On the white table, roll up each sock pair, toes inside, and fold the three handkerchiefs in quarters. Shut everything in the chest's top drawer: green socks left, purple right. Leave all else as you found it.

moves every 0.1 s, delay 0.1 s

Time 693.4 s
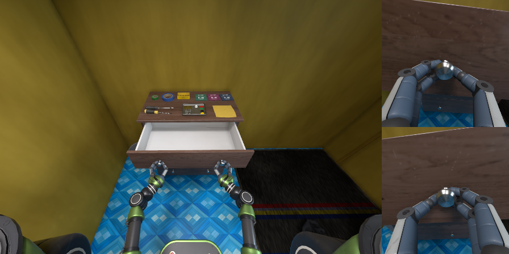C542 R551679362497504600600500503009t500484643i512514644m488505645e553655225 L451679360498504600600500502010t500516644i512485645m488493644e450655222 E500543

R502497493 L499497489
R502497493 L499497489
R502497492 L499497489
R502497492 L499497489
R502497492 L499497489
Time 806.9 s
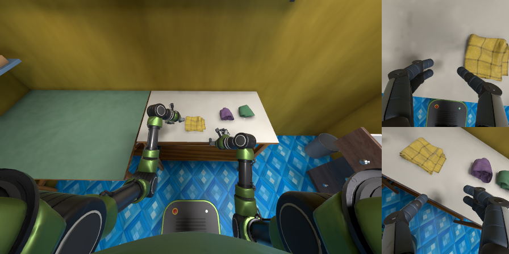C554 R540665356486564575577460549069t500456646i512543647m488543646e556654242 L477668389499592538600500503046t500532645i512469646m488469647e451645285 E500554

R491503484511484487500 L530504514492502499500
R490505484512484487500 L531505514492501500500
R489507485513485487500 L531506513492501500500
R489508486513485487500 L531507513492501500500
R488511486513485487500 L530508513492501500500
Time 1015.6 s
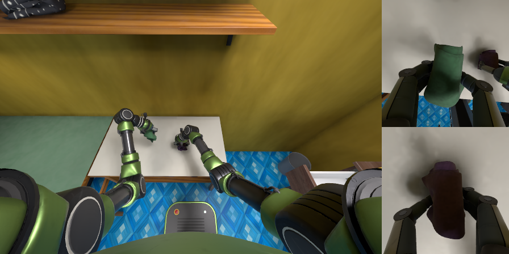C554 R484719370498599514599500513030t500477645i512523646m488524646e537641289 L433676370500598521600499503014t500516644i512485646m488484646e438647278 E500554

Rt500508498i500494499m500494499
Ri500495499m500495499
Rt500505499
Rt500505499i500495499m500495499
hold
Ri500495499
Rt500505499i500495499m500495499
hold
Ri500495499
Rt500506498m500495499
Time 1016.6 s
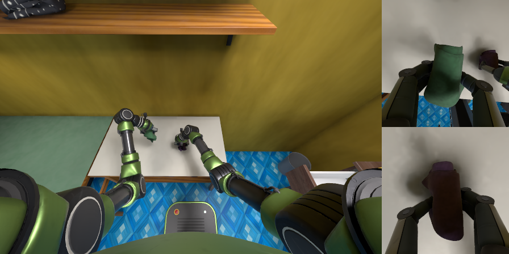C554 R484719370498599514599500513017t500484644i512518646m488519646e537641289 L433676370500598521600499503014t500516644i512485646m488484646e438647278 E500554

Ri500494499
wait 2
R501497499m500495499
R500494499
R500489499t500506498
R500485499
R501482499
R501480499m500495498
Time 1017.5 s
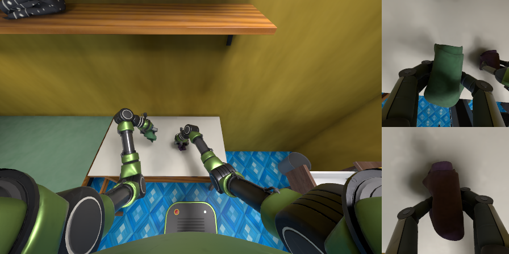C554 R483715370498599514599500513017t500484644i512517646m488518646e538642287 L433676370500598521600499503014t500516644i512485646m488484646e438647278 E500554

R501479499
R501478499
R501478499500501500500m500495499
R501478499
R503479499501502500500
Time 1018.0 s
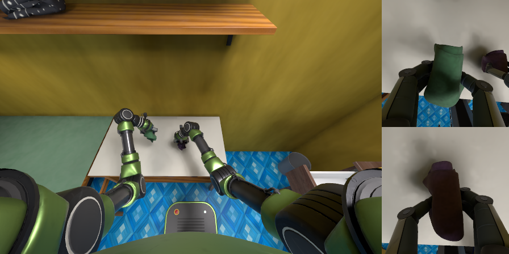C554 R484707370498599514599500512017t500484644i512517646m488518646e539643286 L433676370500598521600499503014t500516644i512485646m488484646e438647278 E500554

R504479498
R505480498502502500500
R506480498
R506480498502501501500
R507481498501501501500
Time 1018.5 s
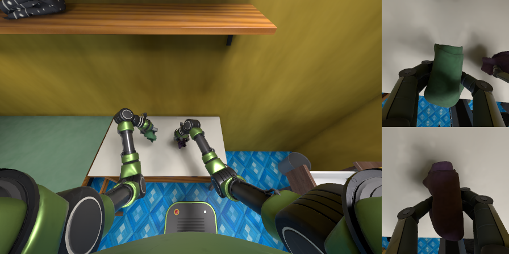C554 R485700370499599516599500510017t500484644i512517646m488518646e540644284 L433676370500598521600499503014t500516644i512485646m488484646e438647278 E500554

R506485498501501500500
R505489498
R503493499501501500500
hold
hold
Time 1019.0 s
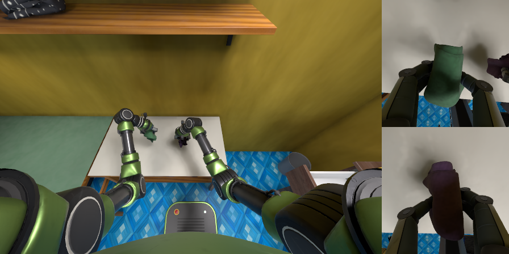C554 R487695369498599517600500509017t500484644i512517646m488518646e541645282 L433676370500598521600499503014t500516644i512485646m488484646e438647278 E500554

hold
hold
hold
hold
hold
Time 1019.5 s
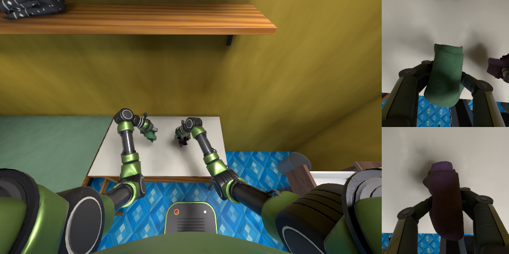C554 R487695369498598517600500509017t500484644i512517646m488518646e541645282 L433676370500598521600499503014t500516644i512485646m488484646e438647278 E500554

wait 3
R502498499
R507496499 L503499498
R514494498 L506499497
R524490497501500499500 L511498496
R533487497501500498500 L515498495
R541484497501500497500 L517498494
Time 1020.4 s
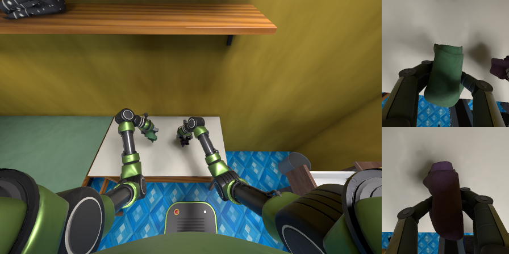C554 R493692369499598518600499509017t500484644i512517646m488518646e543646281 L436676369500598521600499503014t500516644i512485646m488484646e439648277 E500554

R546483497501501497500 L518498493
R548483497501501497500i500494498 L518498493
R549484496502501498500 L518498494
R549485497502500498500 L517499495
R550487496502500497500 L517499495
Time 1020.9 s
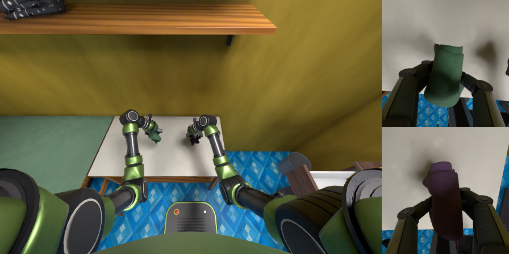C554 R511686368502598520600496508017t500484644i512517646m488518646e549648277 L442676367500598521600500503014t500516644i512485646m488484646e441649275 E500554

R550489497501501497500 L516499496
R550491497501501497500 L515499496
R551493497500501497500 L515499497500500499500
R551494497500500497500 L515499497499500498500
R551494497500500497500 L514499497499499498500
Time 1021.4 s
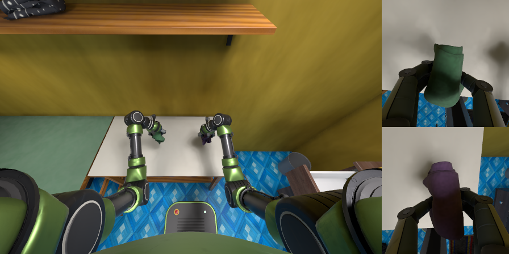C554 R534682368506598521599492507017t500484644i512517646m488518646e554650274 L449675366501598520600498503014t500516644i512485646m488484646e442649273 E500554

R551495497 L513499497499499498500
R550495496500500497500 L512499497499499498500
R551496496 L512499498499499498500
R550496496500500497500 L511499498499499498500
R550496497 L511499498499499498500
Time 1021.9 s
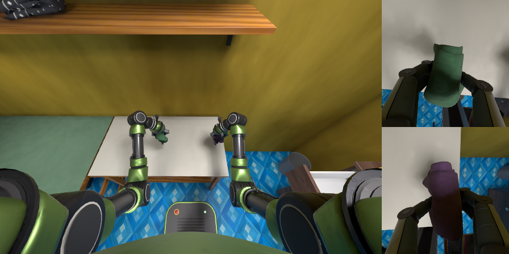C554 R552681367509597521599490508017t500484644i512517646m488518646e559650274 L453675366503598519600496504014t500516644i512485646m488484646e443650273 E500554

R549497497500500497500 L510499498499499498500
R547498497 L509499498499499498500
R539498498 L507499498
R529498498501500498500 L505499499500500498500
R517499498
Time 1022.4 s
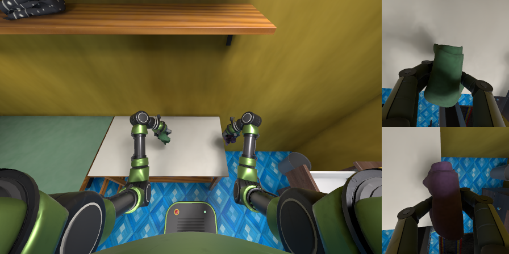C554 R569680366511597522599487508017t500484644i512517646m488518646e563649275 L457675365505598518600494506014t500516644i512485646m488484646e444650273 E500554

R508499498 L501500499500500499500
hold
hold
hold
L500499499
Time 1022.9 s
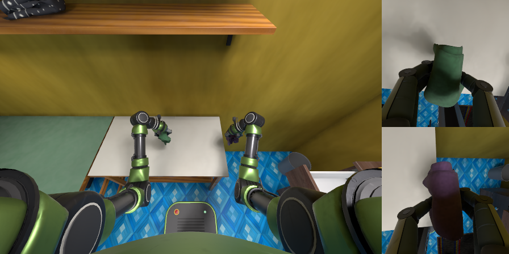C554 R571680366512597522599486508017t500484644i512517646m488518646e563649275 L457675365506598518600493506014t500516644i512485646m488484646e444650273 E500554

hold
hold
R499499500
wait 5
R499494498e500495501 L500494499e500495501
R499486498e500486501 L500486499e500487501
R500476499e500478502 L500476499e500478502
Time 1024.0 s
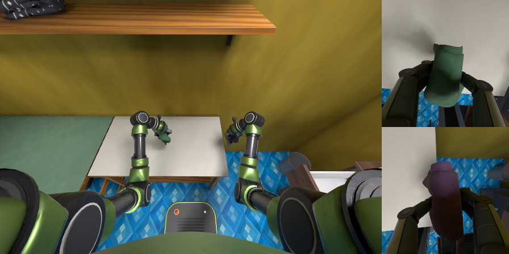C554 R571680366512597522599486508017t500484644i512517646m488518646e563648275 L457675365506598518600493506014t500516644i512485646m488484646e444649273 E500554

R500469499e501473503 L500469499e500473502
R500466499e501471504 L499466498e500471503
R500468499e501471503 L499467499e500471502
R500474499e500471501 L499473499e500472501
R500483499e500477500 L500483499e500477499
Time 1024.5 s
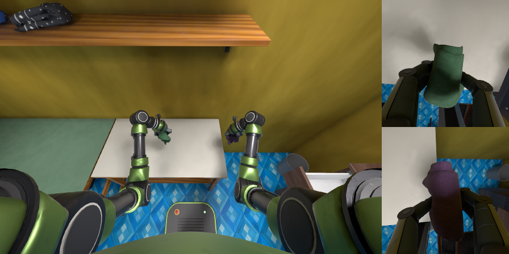C554 R571679367512597522599486508017t500484644i512517646m488518646e563648275 L457674365506598518600493506014t500516644i512485646m488484646e444648273 E500554

hold
hold
hold
hold
B500500499
B500499494
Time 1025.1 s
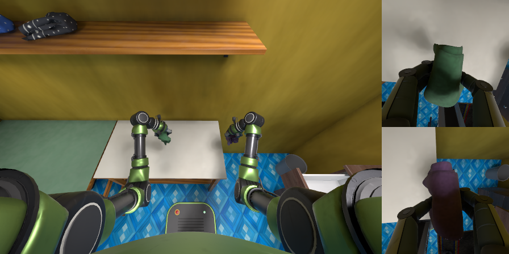C554 R571680366512597522599486508017t500484644i512517646m488518646e563649275 L457676365506598518600493506014t500516644i512485646m488484646e444650273 E500554

B500497485
B500495476
B499493467
B499491458
B499489450
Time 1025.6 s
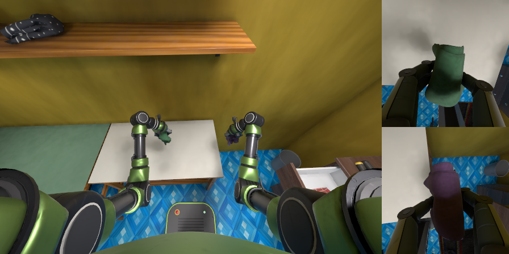C554 R571680366512597522599486508017t500484644i512517646m488518646e565649273 L457676365506598518600493506014t500516644i512485646m488484646e446650273 E500554

B499488443
B499487437
Rt500506498 B499486430
B498485425
B498484422
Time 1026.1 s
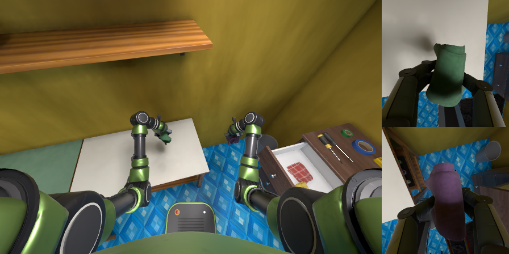C554 R571680366512597522599486508016t500484644i512517646m488518646e566649273 L457675365506598518600493506014t500516644i512485646m488485646e446650274 E500554

B498484419
B498483417
B498483415
B498482415
B498483416
